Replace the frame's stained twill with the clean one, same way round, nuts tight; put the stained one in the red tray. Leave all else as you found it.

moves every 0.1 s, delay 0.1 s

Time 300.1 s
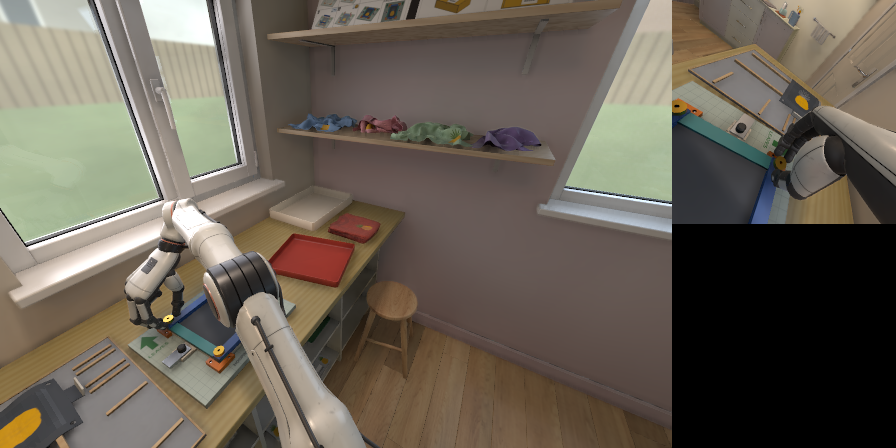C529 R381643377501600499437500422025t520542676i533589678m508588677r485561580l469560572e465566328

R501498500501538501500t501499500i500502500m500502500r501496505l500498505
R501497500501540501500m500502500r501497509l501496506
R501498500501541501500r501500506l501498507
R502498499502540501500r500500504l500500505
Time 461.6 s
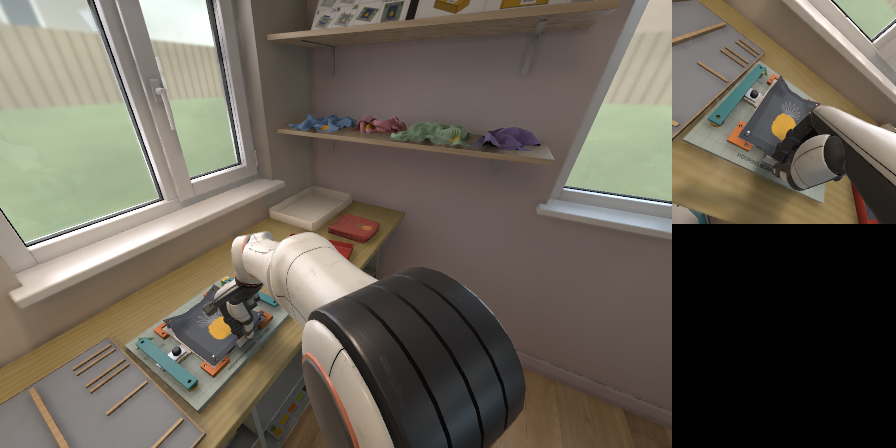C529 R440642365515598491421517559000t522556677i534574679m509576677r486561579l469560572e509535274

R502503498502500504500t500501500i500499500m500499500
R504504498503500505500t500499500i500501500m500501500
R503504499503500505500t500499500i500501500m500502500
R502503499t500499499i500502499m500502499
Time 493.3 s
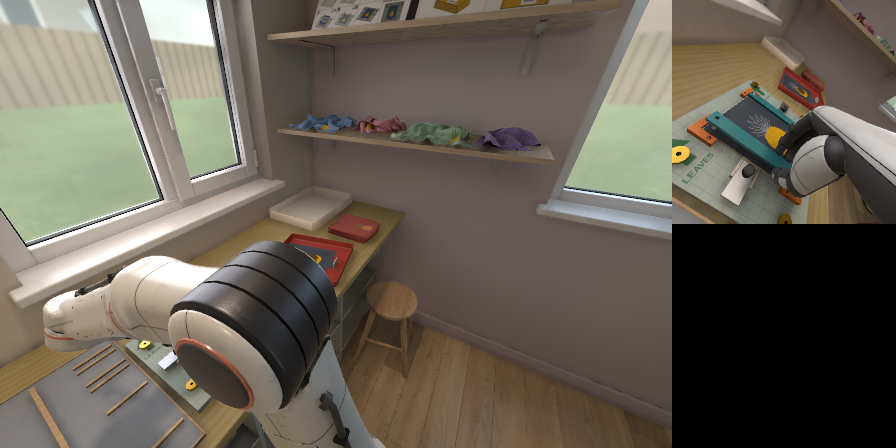C529 R411643358502600506547494588019t521547676i533588678m509587678r486560580l469560572e484539286

R502503500
R502503500
R501503500
R501503500
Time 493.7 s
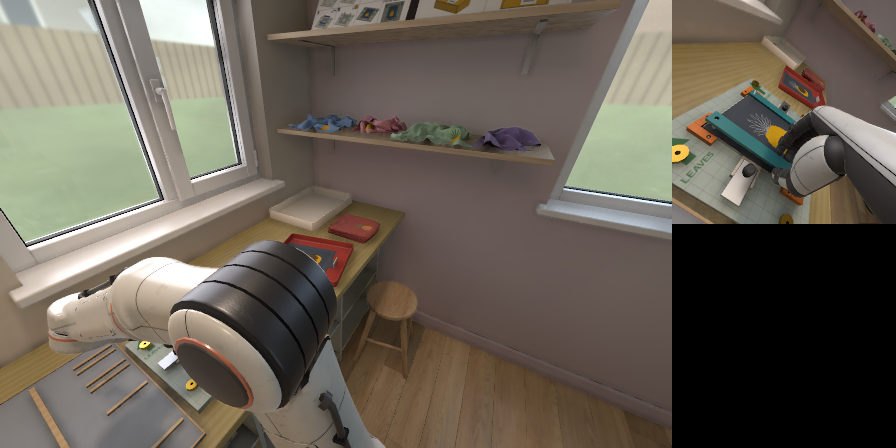C529 R411644359502600506547494588019t521547676i533588678m509587678r486560580l469560572e484539286

hold
hold
hold
R501500499502500499500
R500502499504500498500
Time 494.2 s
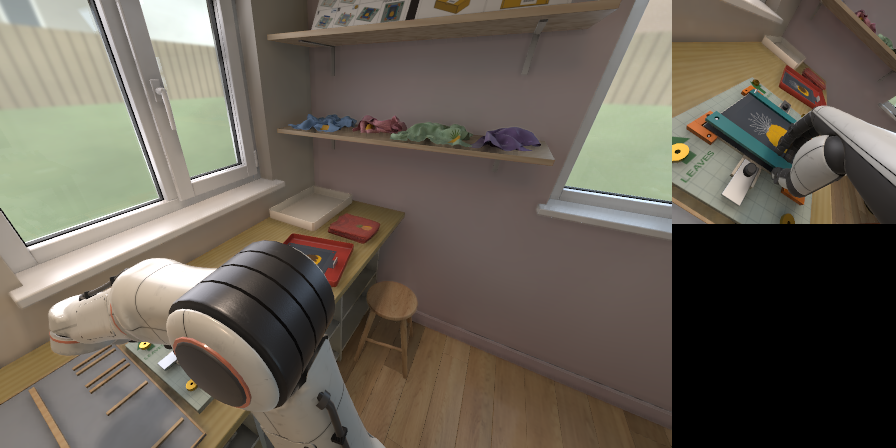C529 R411645359502600506547494588019t521547676i533588678m509587678r486560580l469560572e484539286

R500504498506500497500
R500505498506500497500
R500506498504500498500
R500505499502500499500
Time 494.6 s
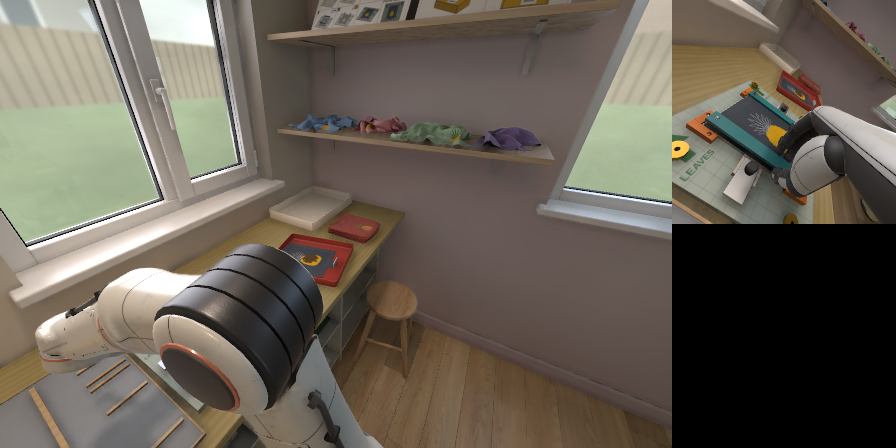C529 R411647358506599513547485587019t521547676i533588678m509587678r486560580l469560572e481540286

R501503500
hold
R501499500
hold
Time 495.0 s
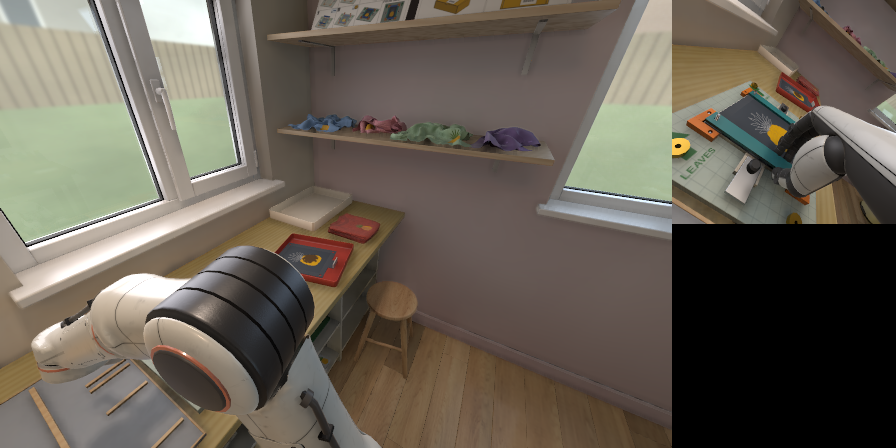C529 R411648358507599515547483587019t521547676i533588678m509587678r486560580l469560572e480540286

hold
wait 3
Rt502516495i499491497m500492496
Rt500502500i500499500m500499500
Rt500499500i500501500m500501500
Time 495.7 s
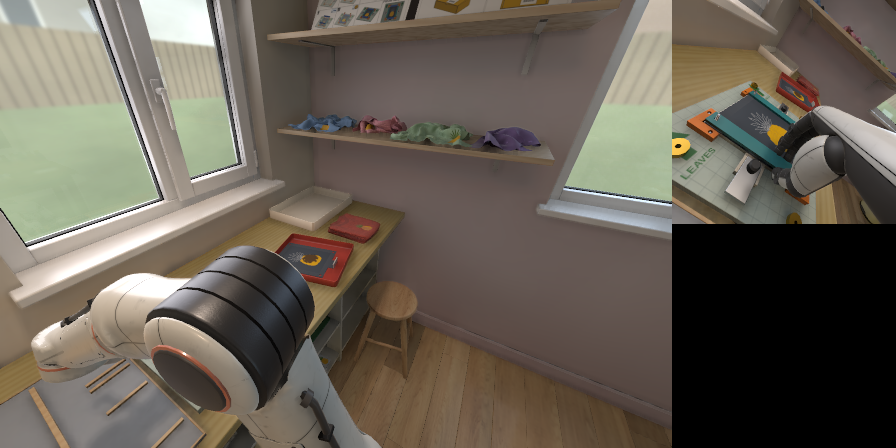C529 R411648358507599515547483587020t521547677i534588678m509587678r486560580l469560572e480540286

Rt500499500i500502500m500502500
Rt500499500i500502500m500502500
Rt500498500i500502500m500502500
Rt500495500i500504500m500504500r500498503l500499502
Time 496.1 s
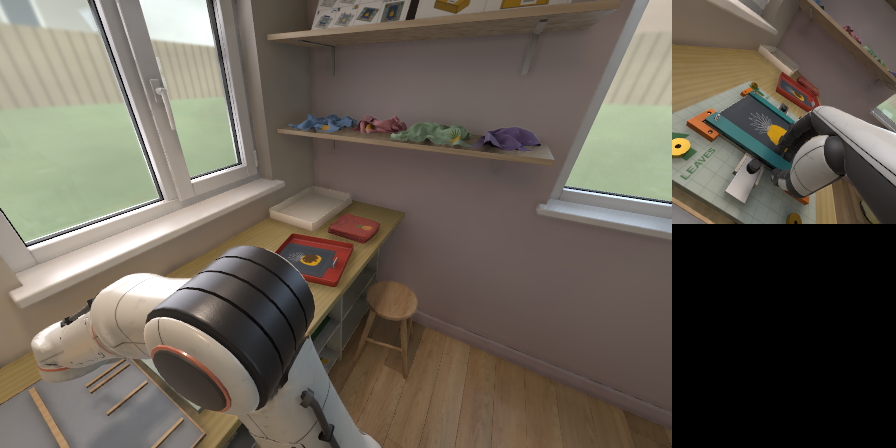C529 R411648358507599515547483587025t521545677i534591678m509590678r486560580l469560572e480540286

Ri500503500m500503500r500498509l501497507
Ri500501500r500498508l500498505
Ri500499500l501498507
Rt501500500r500500503l501499506
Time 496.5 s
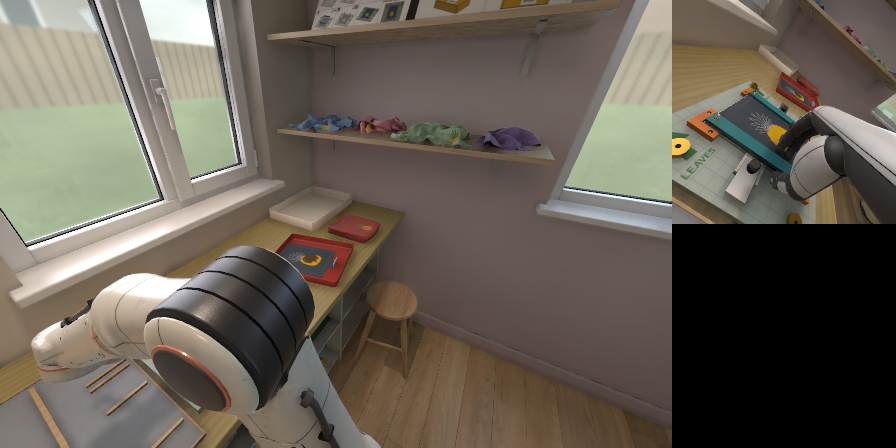C529 R411648358507599515547483587032t521540677i534593678m509593678r486558588l469557578e480540286

Rr500500503l501498504
Rr500500503l500500502
Rr500500503l501500502
R502492500500498500500r500500503
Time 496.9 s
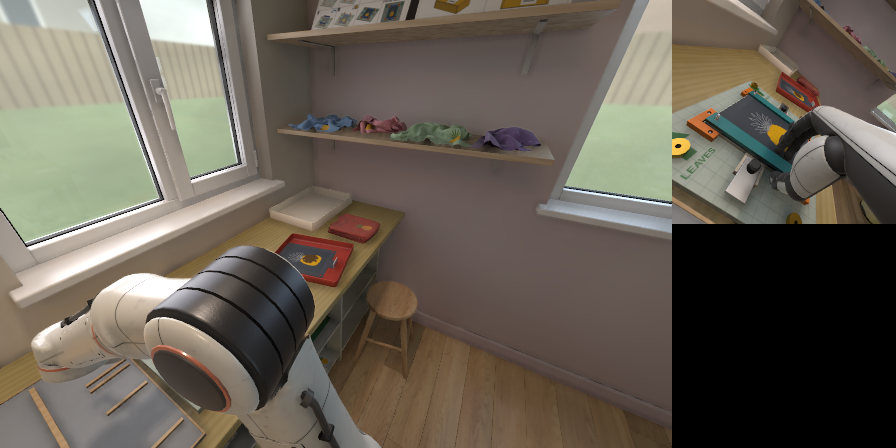C529 R411648358507599515547483587032t521540677i534593678m509593678r486557591l469556583e480540286

R502478500500494501500l501500501
R499468496499489501500
R495468488498485501500
R489476479499483501500
